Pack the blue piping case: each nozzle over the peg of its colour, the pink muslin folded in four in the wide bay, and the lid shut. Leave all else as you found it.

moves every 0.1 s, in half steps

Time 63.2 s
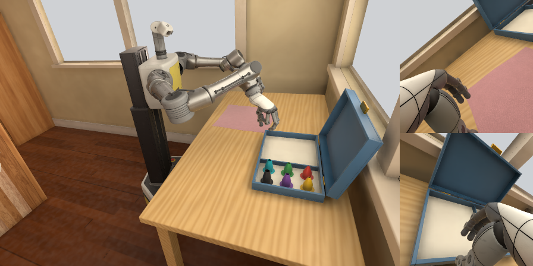C530 R561623471501600499564499423036t514525634i525577635m507577635r489544571e471580444 L567623569500600500410500543059t512487634i526412635m506411635r489456571e549598666

R458498608503472501500
R456500609503470501500
R457500611501470502500
R456498609501470502500
R457498607502470504500
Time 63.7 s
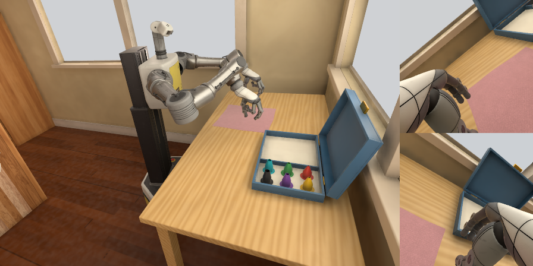C530 R550623499501600499582498442036t514525634i525577635m507577635r489544571e475582446 L567623569500600500410500543059t512487634i526412635m506411635r489456571e549598666

R460498600504474503500
R468500580503480501500
R477500555501486502500
R488500529501492502500
R495498512
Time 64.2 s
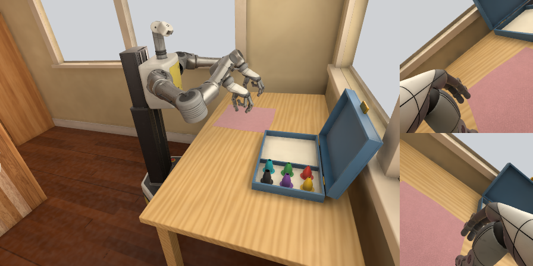C530 R543623516500600500590500456036t514525634i525577635m507577635r489544571e483583449 L567623569500600500410500543059t512487634i526412635m506411635r489456571e549598666

hold
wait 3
L497498504
hold
L497496504
hold
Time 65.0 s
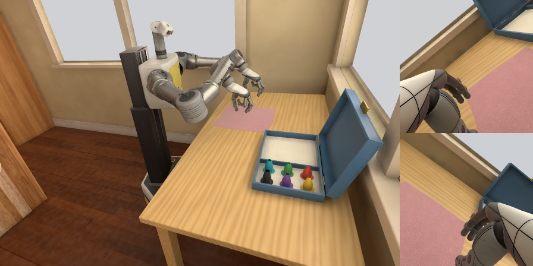C530 R543623517500600500590500457036t514525634i525577635m507577635r489544571e483583449 L567623569500600500410500543059t512487634i526412635m506411635r489456571e549598666

hold
hold
R496510502t499496500i500504500m500504500 L496512502
R495526503t499493500i500508500m500508500 L494526501
R495540503500498500500t498490500i500510500m500510500 L491542500499500498500
R495550503t499492500i500508500m500508500 L491550500
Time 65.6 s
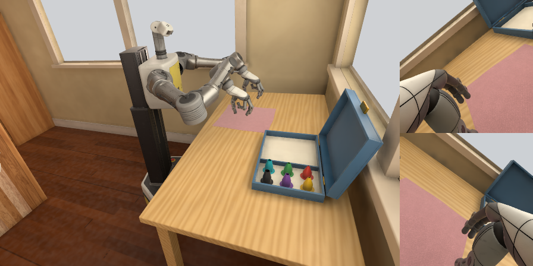C530 R542628517500600500590500457050t513518634i525584635m507584635r489544571e482586449 L567628569500600500410500543059t512487634i526412635m506411635r489456571e548602666

R494554501 L491554500
R496554500499498498500 L494554501
R496544502 L496546502499498498500
R497534504499500498500 L499534503
R499524503 L499526503
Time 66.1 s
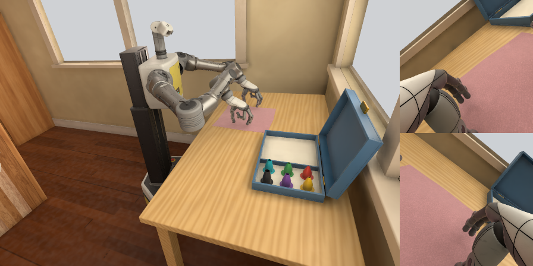C530 R541641516501600500591499458059t513514634i525589635m507589635r489544571e481593448 L566641569501600499409501542059t512487634i526412635m506411635r489456571e546611667

R499520503 L499522503
R498518501 L496520502
R496516502 L498516501e499504503
L498508501
R499506503t500499500
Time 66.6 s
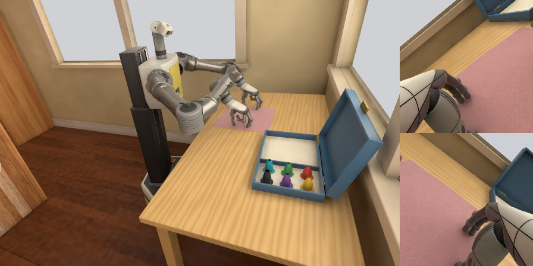C530 R541645517501600500591499458058t513515634i525589635m507589635r489544571e480595449 L566645569501600499409501542059t512487634i526412635m506411635r489456571e545612668

hold
Rt500498500 Lm501500500
Rt500502500i500498500m500499500 Lt500498500i500502500m501501500
Rt501505500i500495500m500495500 L499508503t501495500i500505500m500505500
R499508503
R499506503i500495500 Li500505500m500505500
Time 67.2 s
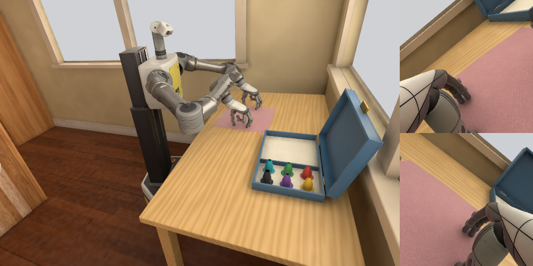C530 R541645517501600500591499458055t513514634i525585635m507585635r489544571e480595449 L565645569501600499409501542055t513486634i526415635m507415635r489456571e545612668

Ri500495500m500496500 L500506500i500505500m500504500
Rt501505500m500496500 Lt501495500i500505500m500504500
R498504501i500495500m500496500 Li500505500m500504500
Rm500496500 L499506503i500505500m500504500
Rt501505500i500496500m500496500 Lt501494500i500505500m500504500
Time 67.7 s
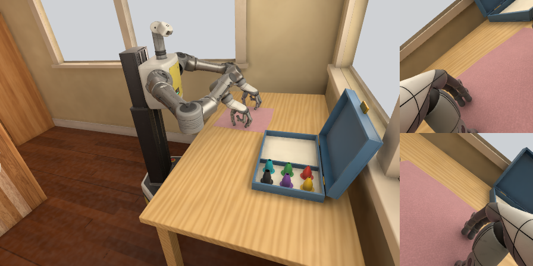C530 R541645517501600500591499458047t513516634i525580635m507579635r489544571e480595449 L566645568501600499409501542048t513485634i526421635m507421635r489456571e545612668

Ri500496500m500496500 Li499505500m500504500
Rt501505500i500496500m500496500 Li499505500m500504500
Ri500496500m500496500 Lt501494500i500505500m500504500
Rt501505500i500495500m500496500 Li500505500m500504500
Rm500496500 Lt501494500i500505500m500504500
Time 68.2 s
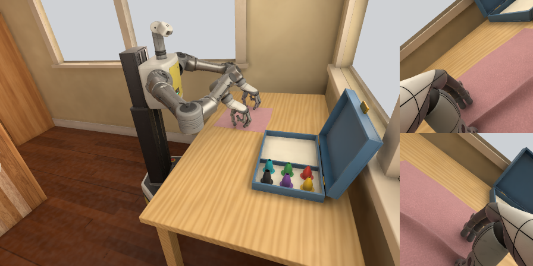C530 R541645517501600500591499458038t513519634i525574635m507573635r489544571e480595449 L566645569501600499409501542039t513483634i526428635m507427635r489456571e545612668

Rt501505500i500495500m500496500 Lt501494500i500505500m500504500
Ri500495500m500496500 Lt501494500i500505500m500504500
Rt501505500i500495500m500496500 Lt501493500i500506500m500504500
Rt501505500i500495500m500496500 L499504503t501493500i500506500m500504500
R498502501t501505500i500495500m500496500 Lt501493500i500506500m500504500
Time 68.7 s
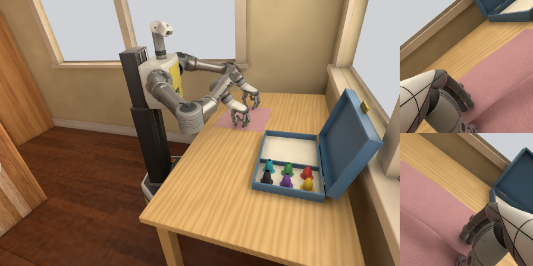C530 R541645517501600500591499458028t514523634i525568635m507566635r489544571e480595449 L565645569501600499409501542027t514478634i526436636m507434635r489456571e545612668

R498500501t501505500i500495500m500496500 L501502502t501493500i500506500m500504500
R498498501t501505500i500495500m500496500 L499498503t501493500i500506500m500504501
Rt501505500i500495500m500496500 Lt501493500i500507500m500504501
Rt501505501i500494500m500496501 Lt501493500i500507499m500505500
Rt501505500i500494499m500496500 Lt501494500i499507498m500506499
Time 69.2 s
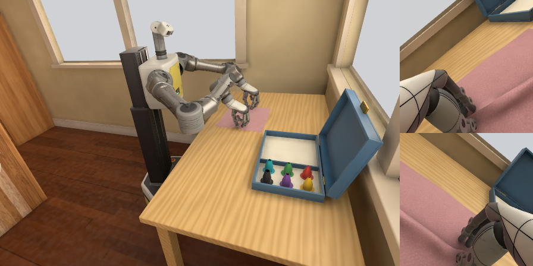C530 R542645516501600500591499458014t515530634i526560636m507560635r489544571e480595448 L566645569501600499409501542010t515469634i526445636m507440636r489456571e546612668

Rt501505500i500494500m500495500 Lt501494500m500506500
Rt501506500i500495500m500494500 Lt501494500m500505500
Rt501505500i500494499m500495500 Lt501494500m500505500
Rt501506500m500495500 Lt501493500
Rt501507500 Lt501493500i500501500
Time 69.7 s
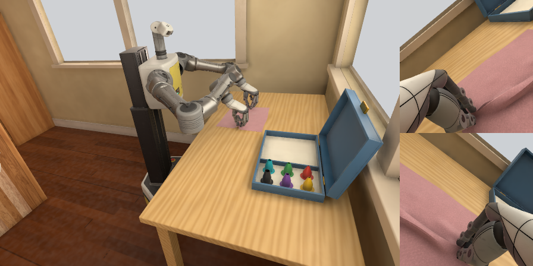C530 R541645516501600500591499458001t516536635i526552635m507553636r489544571e480595449 L566644569501600499409501542000t516463635i526448635m507448636r489456571e546612668

Rt501507500 Lt501496499i500499500
Rt501506498i499497499m500496498 Lt501489497i499504499m499505498r500500499
Rt502513496i498494498m499493497r500500498 Lt502482494i497508497m499508495r500500497
Rt502520493i497491496m498491494r500500497 Lt503477492i497509496m499510494
Rt502521493m498491495r500500497 Lt503478492r500500497
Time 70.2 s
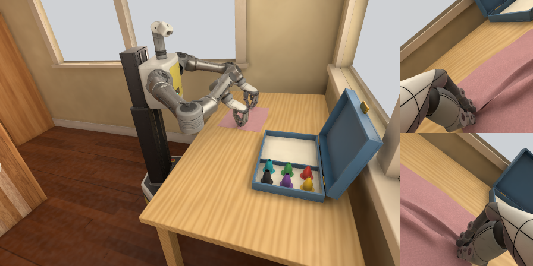C530 R541644517501600500591499458000t516538635i526551635m506551636r489544569e480594449 L566644569501600499409501542000t517461635i526448635m507448636r489456569e546612668

Rt502521493i496492497r500500497 Lt502478492r500500497
Rt502520493r500500497 L500500500t502479493r500500497
R499492503t502520493r500500497 L498490501t502479493r500500497
R499472503t502520493r500501497 L498470501t502479493r500499497
R495446503498500501500t502520493r500501497 L494446501501500502500t502479493r500499497
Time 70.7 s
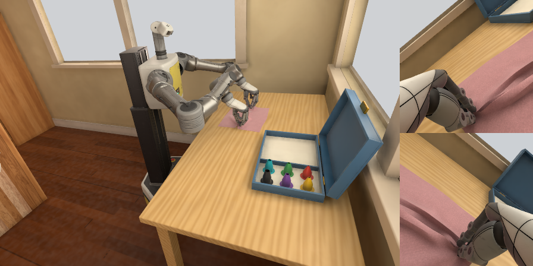C530 R542642517501600500591499458000t517539635i525552635m505550635r489544564e481593449 L566642569501600499409501542000t517461635i526448635m508448636r489456564e546611667

R488422507t502519493r500501497 L487422505t502479493r500499497
R485426510t502519493 L483426507t502479493
R490460507501500502500t502519493r500501498 L489458506t502479493r500499498
Rt502519493 Lt502479493m497510495
Rt502519493r500501499 Lt502479493r500498499
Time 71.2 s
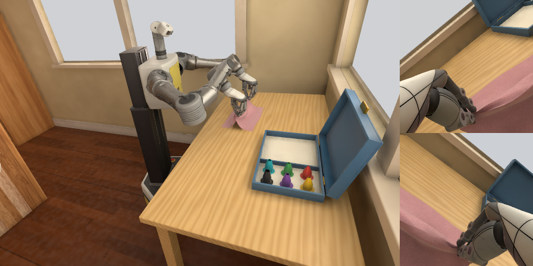C530 R539629518500600500591500458000t517539635i525552635m505550635r489546561e482586449 L563629569500600500409501542000t517460635i526448635m508448636r489455561e548604666

Rt502519493 Lt502479492
Rt502519493 Lt502479492
Rt502519493 Lt502479492
Rt502519493 Lt502479492
Rt502519493 Lt502479492
Rt502519493 Lt502479493
Rt502519493 Lt502479493
Rt502519493 Lt502479493
Rt502519493 Lt502479492
Rt502519493 Lt502479492
Rt502519493 Lt502479492
Rt502519493 Lt502479492
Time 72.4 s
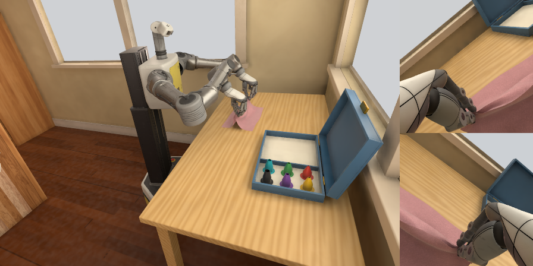C530 R540630518500600500591500458000t517539635i525552635m505550635r489546560e482586449 L563629569500600500409500542000t517460635i526447635m506448636r489453560e548603666

R496494502t502519493 L497496504t502479492
R489482506t502519493 L490482507t502479492
R481466510t502519493 L482466509t502479492
R472446515t502519493e507458505 L472448515t502479493e505464502
R465434519t502519493e506430506 L463436520503500501500t502479493e509436509
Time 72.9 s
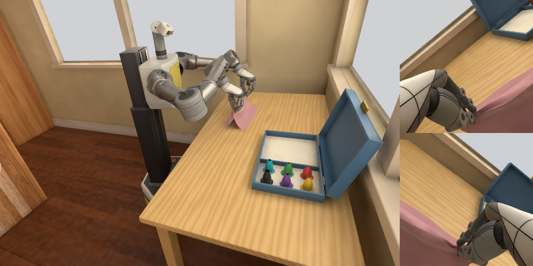C530 R535621519500600500591500458000t517539635i525552635m505550635r489546560e483581449 L559621571500600500409500542000t517460635i526447635m506448636r489453560e549600667

R461432521t502519493e502422508 L460432519t502479493e509420513
R463436520t502519493e500432509 L465436519t502479492e504416516
R472450515t502519493e498444508 L472450515t502479492e500426516
R481466510t502519493e498464505 L481466510t502479492e498452513
R489484506t502519493 L489484506t502479492e500482504
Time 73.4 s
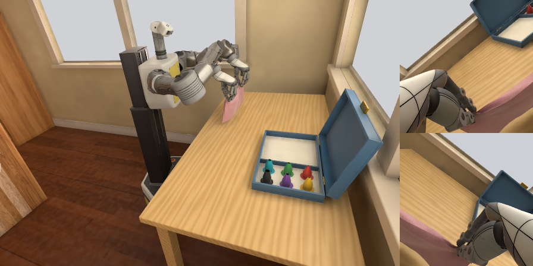C530 R528609523500600500591500458000t517539635i525552635m505550635r489546560e482565451 L552609575500600501409500542000t517460635i526447635m506448636r489453560e550581670

Rt502519493 Lt502479492e501498502
Rt502519493 Lt502479492
R496498502t502519493 Lt502479492
Rt502519493 Lt502479493
Rt502519493 Lt502479493
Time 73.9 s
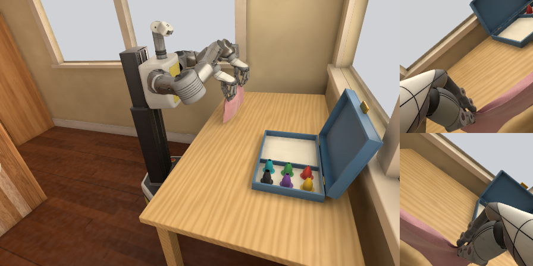C530 R528609523500600500591500458000t517539635i525552635m505550635r489546560e482564451 L552609575500600501409500542000t517460635i526447635m506448636r489453560e550580670

Rt502519493 Lt502479492
Rt502519493 Lt502479492
Rt502519493 Lt502479492
Rt502519493 Lt502479492
Rt502519493 Lt502479492
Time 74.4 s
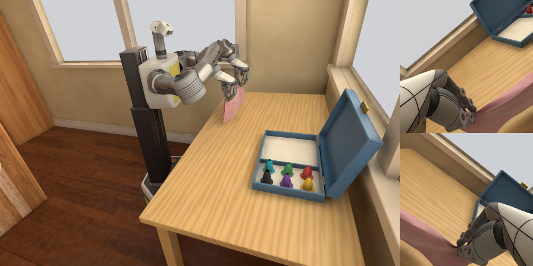C530 R528609523500600500591500458000t517539635i525552635m505550635r489546560e482564451 L552609575500600501409500542000t517460635i526447635m506448636r489453560e550580670

Rt502519493 Lt502479492
Rt502519493 Lt502479493
Rt502519493 Lt502479493
Rt502519493 Lt502479492
R508502498t502519493 L508502498t502479492
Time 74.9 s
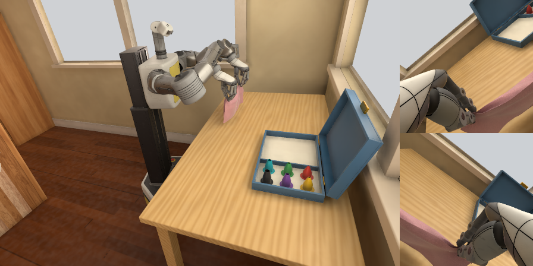C530 R528609523500600500591500458000t517539635i525552635m505550635r489546560e482564451 L552609575500600501409500542000t517460635i526447635m506448636r489453560e550580670

R527512488t502519493 L527512488497500499500t502479492
R548526479t502519493 L545526478t502479492
R560538473t502519493 L558538473t502479492
R564546471t502519493 L564544471t502479492
R561550470t502519493 L562550472t502479493
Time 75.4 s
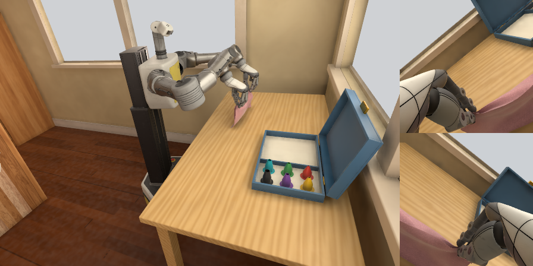C530 R542618516499600500591501458000t517539635i525552635m505550635r489546560e481570449 L566618568499600501409499542000t517460635i526447635m506448636r489453560e550586667

R557554472t502519493 L559554475t502479493
R558554473t502519493 L559556475t502479493
R559556475t502519493 L559556475t502479492e500530479
R558556473t502519493 L559558475t502479492
R558554473t502519493 L561554474t502479492
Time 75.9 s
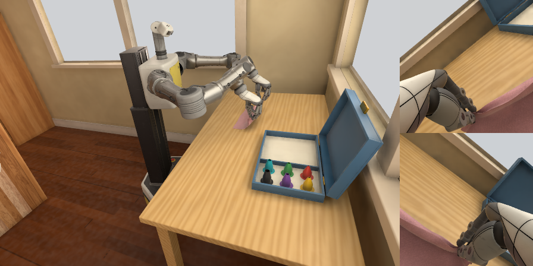C530 R558633509499600500591501458000t517539635i525552635m505550635r489546560e483579449 L582633561499600501409499542000t517460635i526447635m506448636r489453560e550594661

R562550472t502519493 L562550472t502479492
R558542473t502519493 L558542476t502479492
R545532478t502519493 L546532480t502479492
R531518486t502519493 L532520488t502479492
R513504495t502519493 Lt502479493
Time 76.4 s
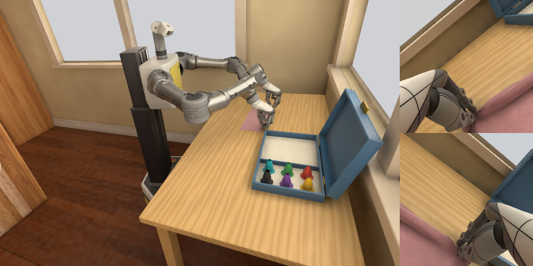C530 R571642503499600500591501458000t517539635i525552635m505550635r489546560e486585451 L595642555499600500409499542000t517460635i526447635m506448636r489453560e550599653

Rt502519493 Lt502479493
Rt502519493 L499498503t502479492
R499498503499500498500t502519493 Lt502479492
Rt502519493 Lt502479492
Rt502519493 Lt502479492
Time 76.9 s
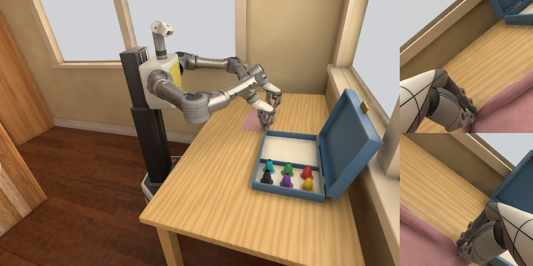C530 R571642503500600500591500458000t517539635i525552635m505550635r489546560e486586451 L595642555500600500409500542000t517460635i526447635m506448636r489453560e550600653

Rt502519493 Lt502479492
R500498500t502517494i498493497m501494496 L500498500t502482493i497507497m500507495r500501501
R505500497t500505497i501505501m501506499r500499504 L504498498t500494497i499496500m501495498r500502504
R510502497t498491499i501518501m501519500r500497507 L510498497t498509499i500483501m501481500r500503508
R513500495t497485500i501522501m500523501r500499506 L513500495t497516500i501480501m500478500r500500507
R517498493t497484501i500519500m500520501r500499506 L517500493t497517501i500482500m500480501r500501506
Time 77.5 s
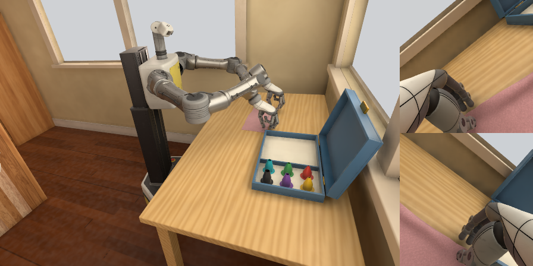C530 R573643501500600500591500458025t515530634i527571636m507571635r489544567e487586452 L598643553500600500409500542025t515470634i526430636m507429635r489455568e550600651

R522498490i499510499m500510500r500500505 L523500492i499490499m500491500r500501504
R532498488r500499504 L530496489t500503500i499496499e501492472
R539494484 L538492482e502484465
R534482487 L533482485
R513464495 L513464495
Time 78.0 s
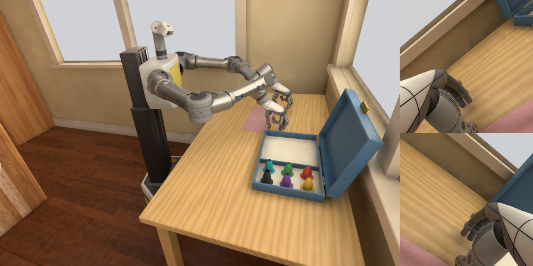C530 R582641498500600500591500458036t514524634i525577635m507577635r489543572e490586454 L606641550500600500409499542036t514476634i525424635m507423635r489457571e551597645

R495442503 L497440504
R486420508 L489424508
R480412513500498500500 L488424507
R468418524500492500500 L491440505
R454430533500484500500 L495464503
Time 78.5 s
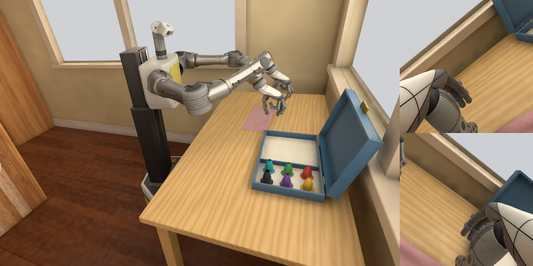C530 R576621501501600500592499462036t514524634i525577635m507577635r489543572e488577453 L604624550500600500409500542036t514476634i525424635m507423635r489457571e552588646

R442436544500478500500 L496482502
R437442547501476502500
R437446547501474502500
R445454541501478502500
R460466531501484502500
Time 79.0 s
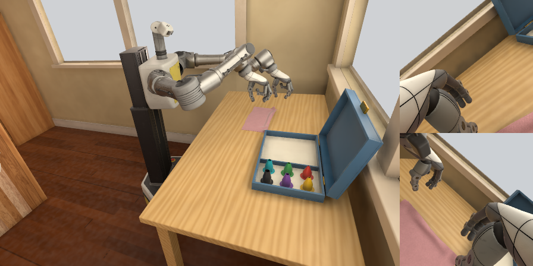C530 R562607512501600500598499481036t514524634i525577635m507577635r489543572e482570450 L604623551500600500409500542036t514476634i525424635m507423635r489457571e552587646

R476480519
R490490510501496502500
hold
hold
hold
L498498505
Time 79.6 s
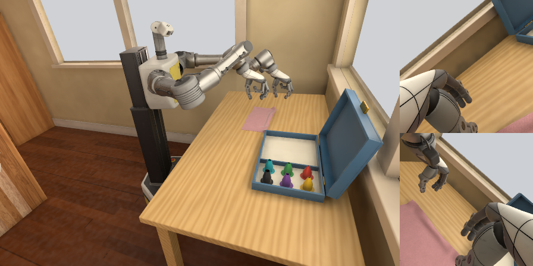C530 R560606513500600500599500484036t514524634i525577635m507577635r489543572e481569449 L604623550500600500409500542036t514476634i525424635m507423635r489457571e552587646

L500498509 B500499499
L500498513 B500498498
L502498517500498500500 B500497497
L503498523 B499496495
L504496529500498500500e502496517 B499494494
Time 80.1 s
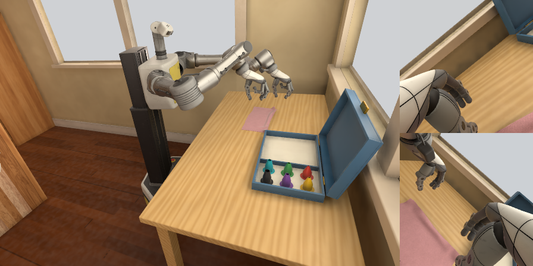C530 R559606511500600501599500483036t514524634i525577635m507577635r489543572e479569448 L604623551500600500409500542036t514476634i525424635m507423635r489457571e552587646

L504496534500498500500e500498525 B499493493
L508496536500496500500e500498525 B499492492
L509500543 B499491490
L510500549500496500500 B499490489
L510498553500494500500 B499490488
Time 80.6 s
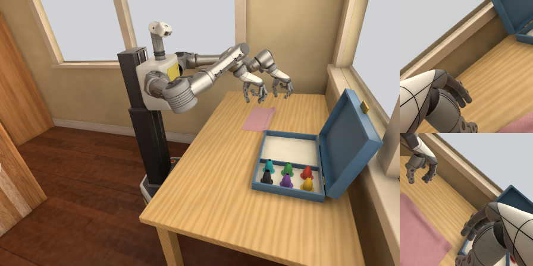C530 R555606502500600501598500480036t514524634i525577635m507577635r489543572e473569442 L604623551500600500410500543036t514476634i525424635m507423635r489457571e552587646

L512498557500494500500 B499489488
L512496561498494501500 B499488487
L514498565501494502500 B498487486
L515500567501494502500 B498486485
L514498569500494500500e493498551 B498485484
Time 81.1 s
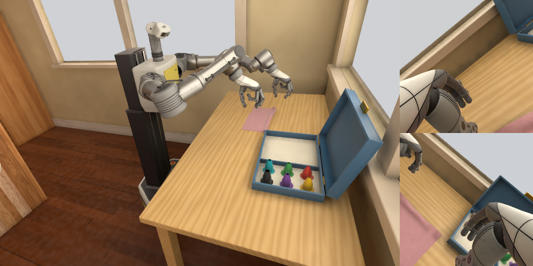C530 R548606490500600501597500475036t514524634i525577635m507577635r489543572e463569433 L604623552500600500409500542036t514476634i525424635m507423635r489457571e552588646

L516498573500494500500e492492554 B498484483
L515498576500494500500 B498484483
L516496577500492500500 B498484482
L518498581500492500500 B498484482
L519500583501492502500 B498483482
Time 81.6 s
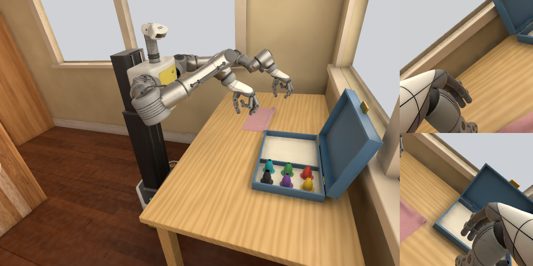C530 R538606473500600501595500469036t514524634i525577635m507577635r489543572e450569423 L604623551500600499409500542036t514476634i525424635m507423635r489457571e550587646

L519498583501492502500 B498483482
L518498581500492500500 B498483481
L516498582500492500500 B498483481
L517498584500492500500e483488554 B498482481
L519498583502494499500 B498482481
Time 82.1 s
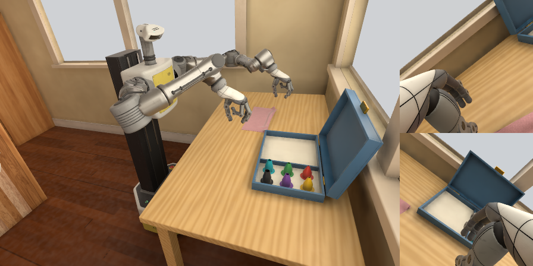C530 R527606457500600500593500462036t514524634i525577635m507577635r489543572e435569412 L604623552500600499409500542036t514476634i525424635m507423635r489457571e547586645

L518498581502494499500 B498483481
L517498579500492500500 B497484482
L517498579500492500500 B498484483
L516498577501492502500 B498484483
L516498573501494502500 B498484483
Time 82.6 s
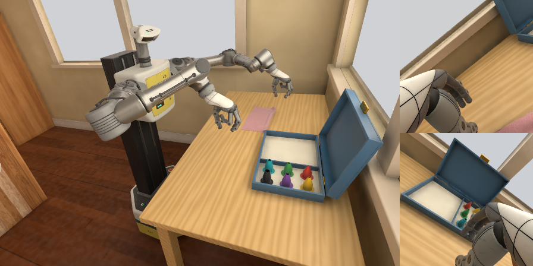C530 R515606442501600500590500456036t514524634i525577635m507577635r489543572e421569403 L605623552500600500409500542036t514476634i525424635m507423635r489457571e542584643

L514500569500494500500 B498485483
L514496569500494500500 B498485484
L515498567500494500500 B498486485
L513498563500494500500 B499487486
L512500557500494500500e484488529 B499488487
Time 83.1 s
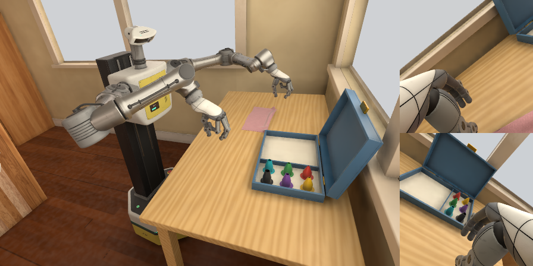C530 R503606430501600500587500451036t514524634i525577635m507577635r489543572e407569397 L604623552500600500409500542036t514476634i525424635m507423635r489457571e536582640

L512498552500494500500e485488526 B499489488
L510498549e485490524 B499490489
L508498545500496500500 B499490489
L507496539500496500500 B499491491
L505498536500496500500 B499493492
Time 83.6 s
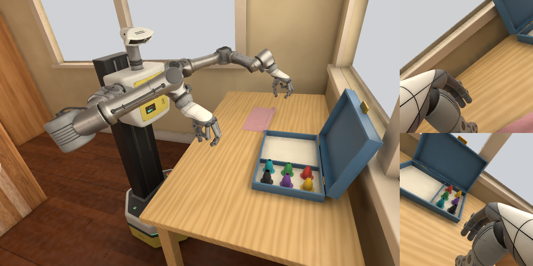C530 R495606421501600500585500448036t514524634i525577635m507577635r489543572e398569392 L604623551500600499409500542036t514476634i525424635m507423635r489457571e532579638

L505500531 B499494493
L505498527500498500500 B499495494
L503496519 B499496496
L502498512502498499500 B500497497
L500498509
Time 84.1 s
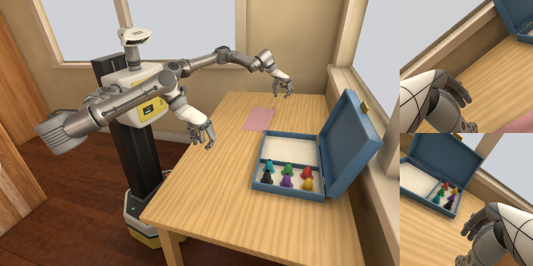C530 R491606418500600500584500446036t514524634i525577635m507577635r489543572e393569390 L604623552499600500409500542036t514476634i525424635m507423635r489457571e530577636

L499498503
B500499499
R496498502 L497498506 B500498498
L498496513 B500497497
L499496519499498498500 B501496495
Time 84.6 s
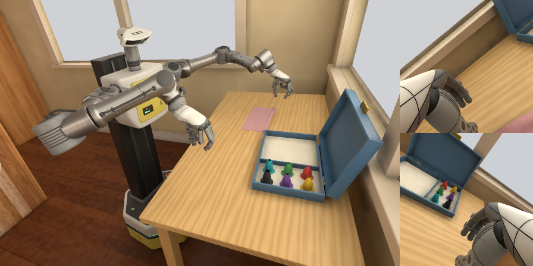C530 R490606417500600500584500445036t514524634i525577635m507577635r489543572e391569390 L604623551500600500409500542036t514476634i525424635m507423635r489457571e530577636

L500498525 B502495494
L499500532500498500500 B502494493
L502498538500496500500 B502493492
L500496543500496500500 B502492490
L501496549500496500500 B503491489
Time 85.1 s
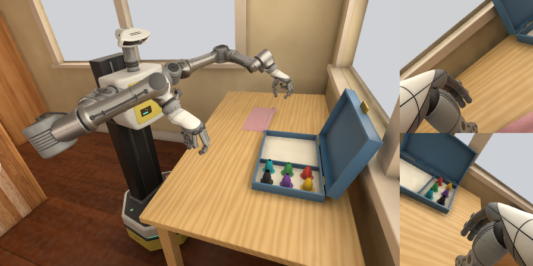C530 R486606411500600500582500443036t514524634i525577635m507577635r489543572e386569386 L604623551500600500409500542036t514476634i525424635m507423635r489457571e527575634

L501498554500496500500 B503490489
L503498557500494500500 B503489488
L503498562500494500500 B504488486
L502496567500494500500 B504487485
L503496569500494500500 B504487485
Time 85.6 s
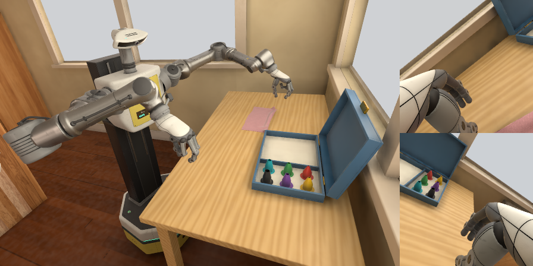C530 R476606400500600500579500439036t514524634i525577635m507577635r489543572e376569381 L604623551500600499409500542036t514476634i525424635m507423635r489457571e522569630

L503496573500494500500 B504486484
L505498577500494500500 B504485483
L503498578502492499500 B504485483
L502496580502492499500 B505485482
L504498584500492500500 B505484481
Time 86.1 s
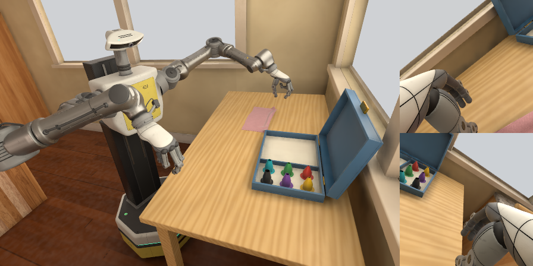C530 R466606389501600500576500435036t514524634i525577635m507577635r489543572e364569375 L604623551500600500409500542036t514476634i525424635m507423635r489457571e516561623

L507498585501492502500 B505484481
L504498584501492502500 B504484481
L503496587500494500500 B505483481
L504496588500494500500 B505483481
L504496588502492499500 B505483481
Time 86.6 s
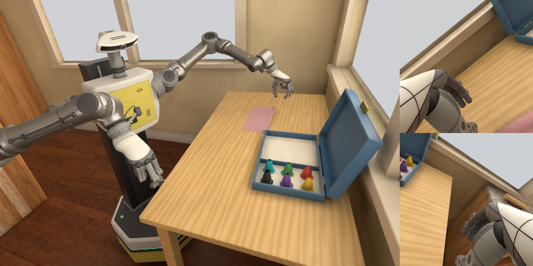C530 R450606375501600500570500429036t514524634i525577635m507577635r489543572e349569369 L604623551499600499410500543036t514476634i525424635m507423635r489457571e510552611

L505498586502492499500 B505483481
L505496586500492500500 B505483481
L505496586500492500500 B504484481
L504498584500492500500 B504484481
L504496584500492500500 B505484481
